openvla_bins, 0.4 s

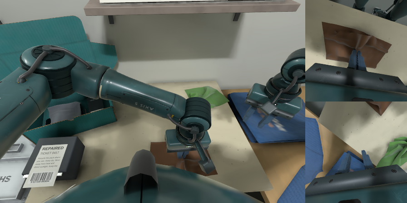R 325 62 475, 1 67 74, -84 -40 37, 34. L 92 168 472, 0 67 75, -100 6 -6, 2. Base. Head -3 48. Camera 500, 0 -67 -74

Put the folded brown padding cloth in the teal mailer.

128 128 128 128 128 128 78 128 112 111 128 126 128 0 128 128 128 128 128
